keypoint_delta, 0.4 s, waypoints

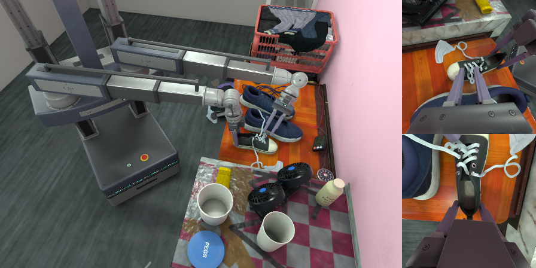R 158 880 642, 20 98 -6, -25 0 -97, 49. L 285 824 640, -43 74 -51, -87 -19 46, 22. Camera 912, -1 80 61, 100 1 0

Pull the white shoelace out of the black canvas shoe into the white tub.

R500500500497500491502501510 L481506501531515494514511513
